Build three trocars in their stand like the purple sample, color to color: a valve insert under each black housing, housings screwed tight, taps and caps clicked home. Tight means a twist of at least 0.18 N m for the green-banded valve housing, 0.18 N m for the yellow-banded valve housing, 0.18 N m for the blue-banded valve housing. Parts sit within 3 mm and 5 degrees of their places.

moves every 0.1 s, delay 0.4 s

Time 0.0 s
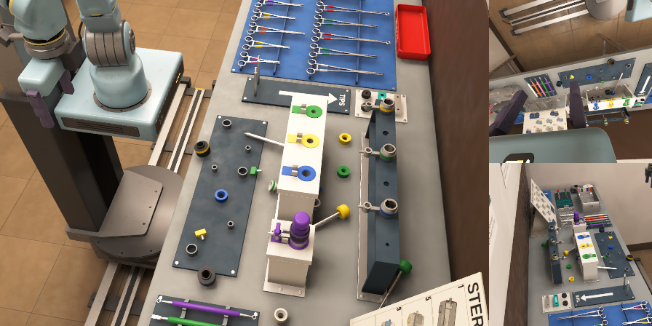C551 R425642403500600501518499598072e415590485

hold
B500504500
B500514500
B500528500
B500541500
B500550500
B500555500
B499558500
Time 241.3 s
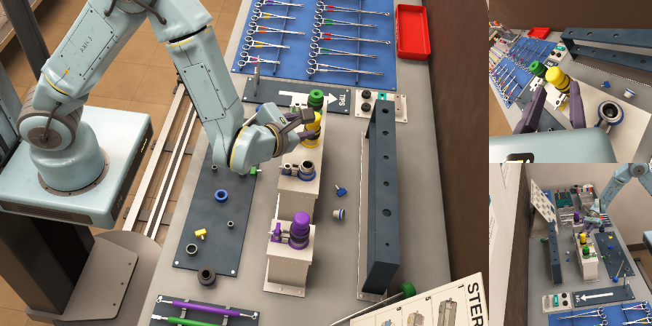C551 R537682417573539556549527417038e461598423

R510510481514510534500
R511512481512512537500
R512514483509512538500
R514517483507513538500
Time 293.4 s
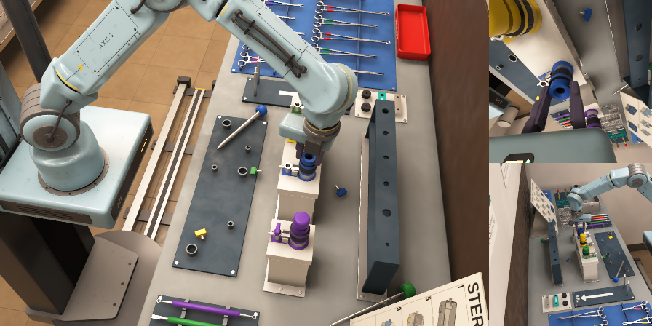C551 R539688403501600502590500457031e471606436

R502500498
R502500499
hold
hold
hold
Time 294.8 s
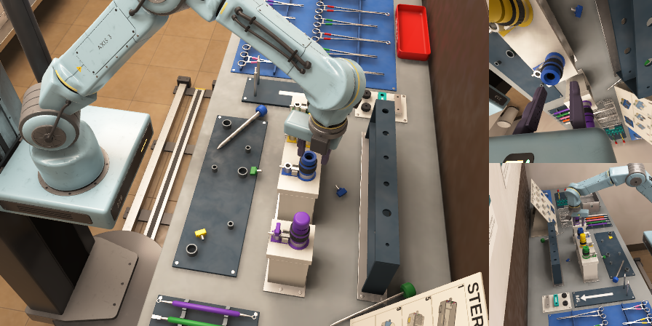C551 R542681397503600502589498455038e471605433

R522511443508516482474
R521512448508514483500
R520513451508512485500
R517515462507510488500
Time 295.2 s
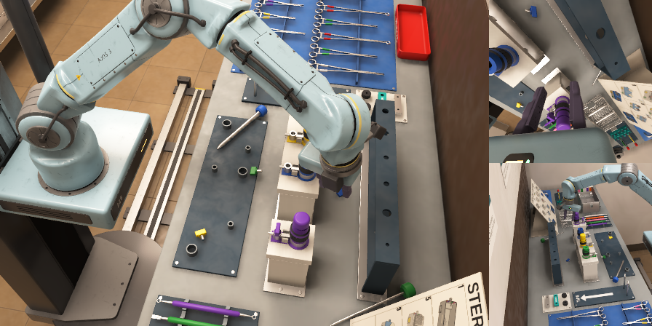C551 R551681375525597506577484438038e474609419

R513518472506508491500
R510525484505506492500
R508533490505506492500
R505539494505506492500
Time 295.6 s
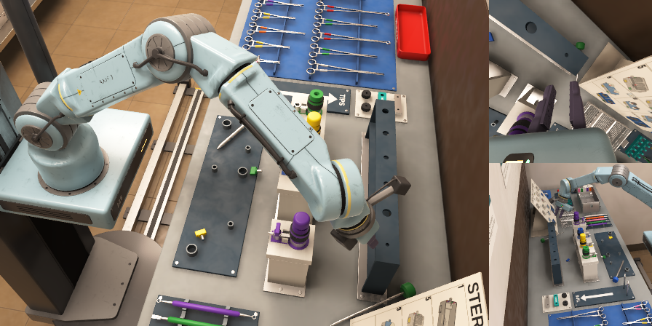C551 R560686352548587509557476421017e477618401

R503543496506505493500
R502545498505504494500
R501541499504503495500
R500527500
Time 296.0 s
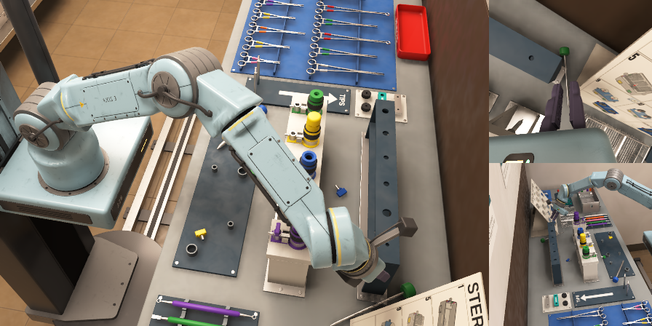C551 R565697343560579510545477414012e480626392

R500512500
R500503500
R500502500
hold
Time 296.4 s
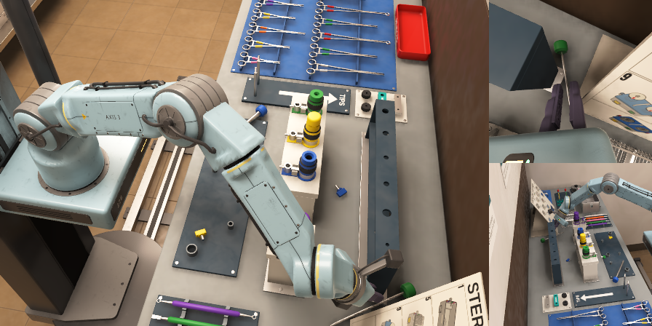C551 R566716342568573512537480409012e481634384

R500500500
hold
hold
R500505500500501500500e503503502
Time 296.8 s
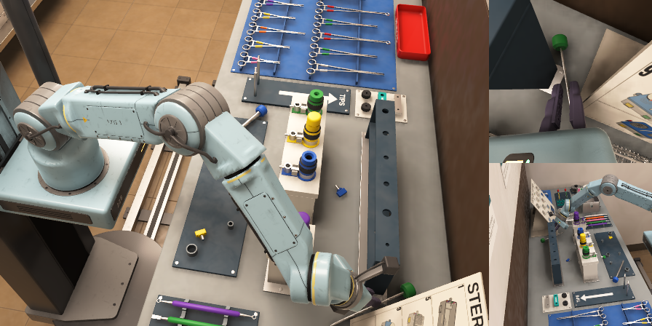C551 R566719342568572512537480409012e482636383

R500511500e504506501
R500515500e503508498
R500514499e501508496
R499512499e502508497
R500510500
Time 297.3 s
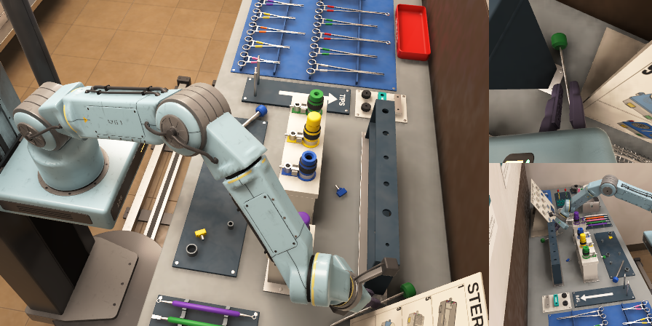C551 R566721342568572511536480409012e482636383

R500506500
hold
hold
hold
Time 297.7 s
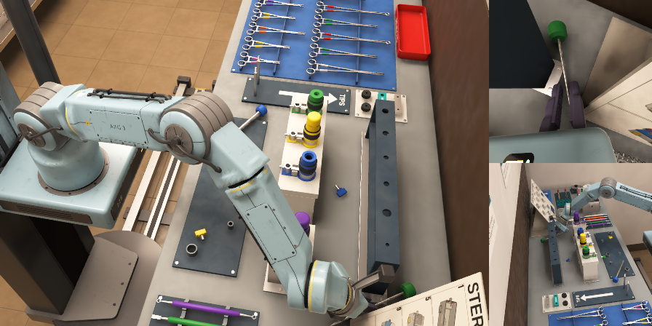C551 R566726341568572511536480409012e483640382

R500502501
R499504502500500499488
hold
hold
hold
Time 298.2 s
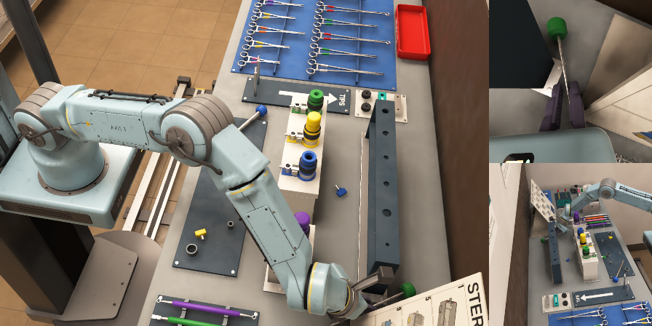C551 R566728341568572511536480409012e484641382

hold
hold
hold
hold
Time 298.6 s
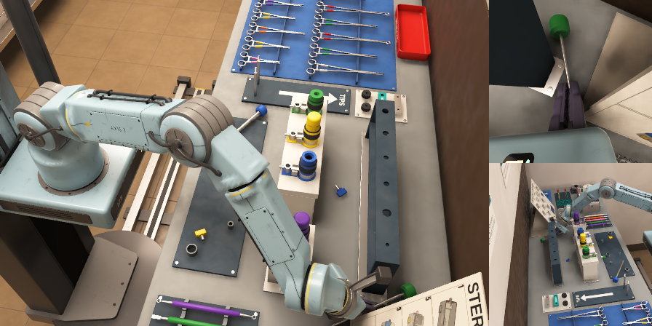C551 R565728342569571511536480409003e483641382

R500496500
R500490500
R500478500
R500468500
R499463500
R499462500
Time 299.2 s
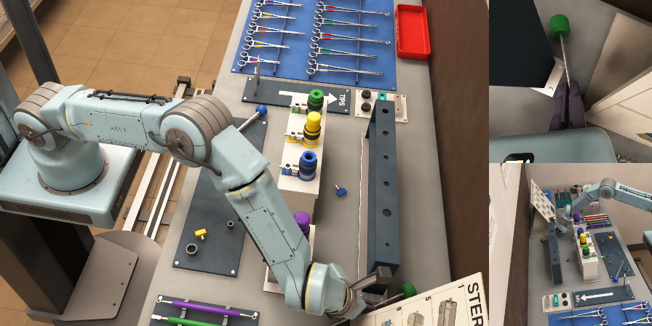C551 R565728342569572511536480409003e483641382

R499461501
R498462501
R498462500
R497460499500500501500
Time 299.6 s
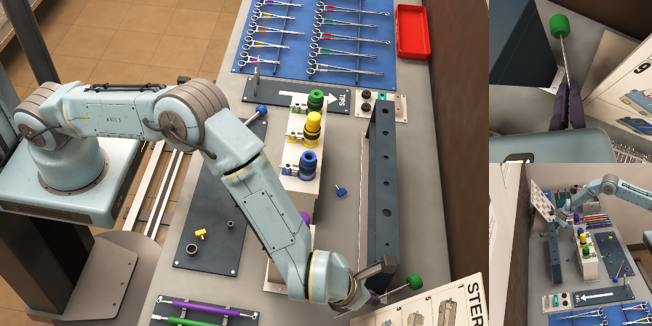C551 R565716342569572511536480409003e481633384

R495455500499498501500
R492450501499495502500
R487450500499493503500
R483456499498492503500
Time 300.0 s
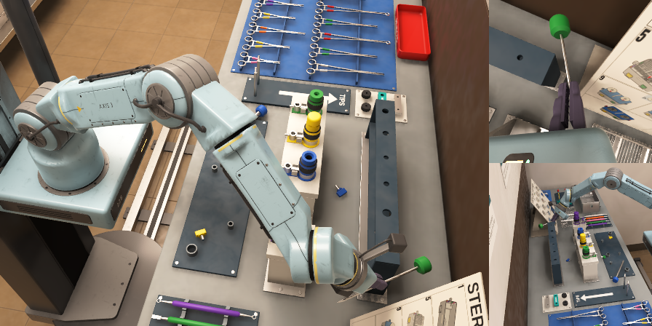C551 R565698342569572511536480409003e477624388

R480468500499492503500
R476481501499493503500
R470493503499492503500
R463502509500490503500
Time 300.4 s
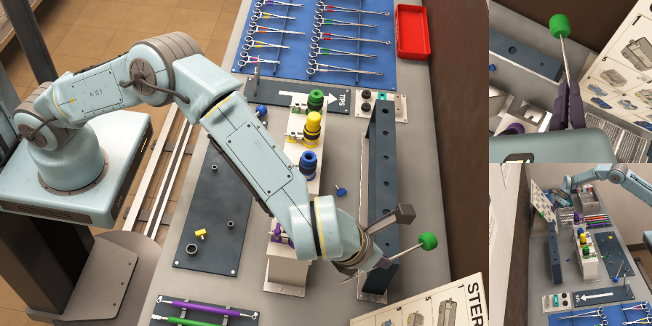C551 R561678342566574514542480412003e472616391

R458508518500487505500
R453511525500485506500
R452512532502482506500
R452513537503481507500
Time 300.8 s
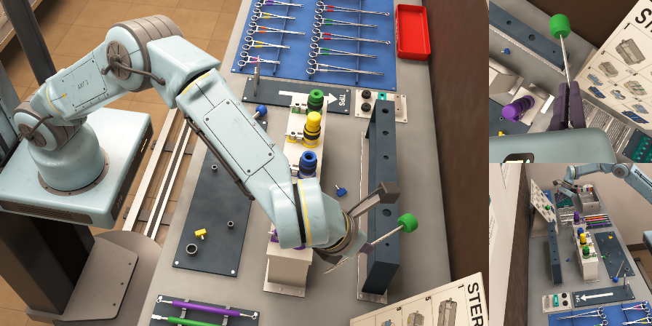C551 R550668342560577520553480418003e465608391

R454514540504480507500
R455514541506479506500
R456518540508479506500
R458523540508480506500
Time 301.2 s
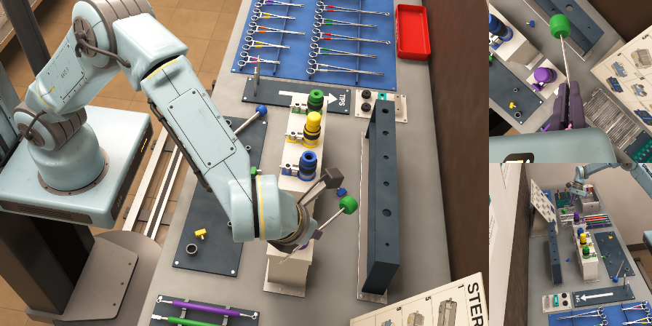C551 R530671352549581533572484432003e455599393

R462530537508481505500
R465538533509483504500
R472545526507488502500
R478551521505492501500
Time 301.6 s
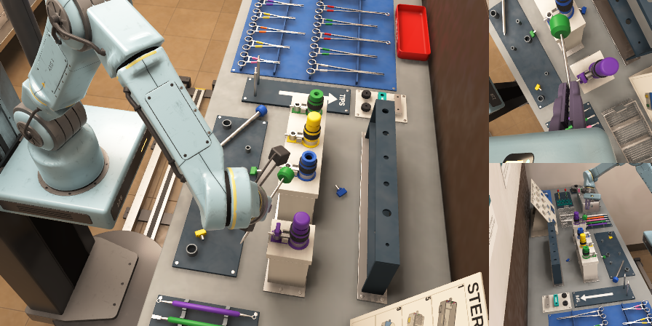C551 R510678370528581551590496456003e448594396

R484554515
R489556511
R494552506e527529486
R497543502
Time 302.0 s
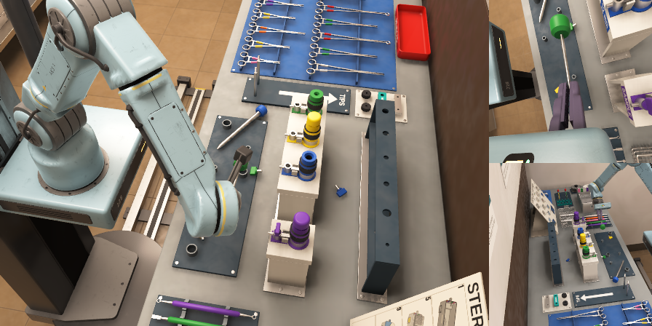C551 R495694384510575565598505479003e450596393

R498527501
R499511500
R500503500
hold
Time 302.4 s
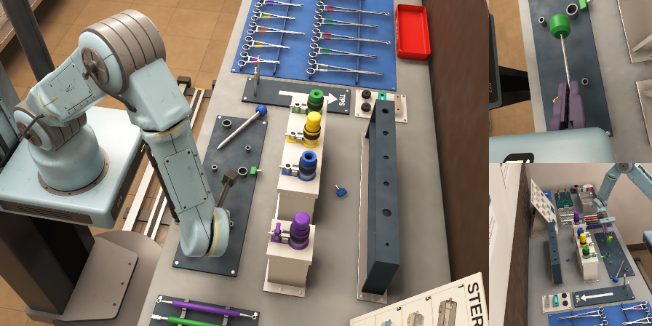C551 R489717389508574567598505482003e460607386

R500500500
hold
hold
R500500500
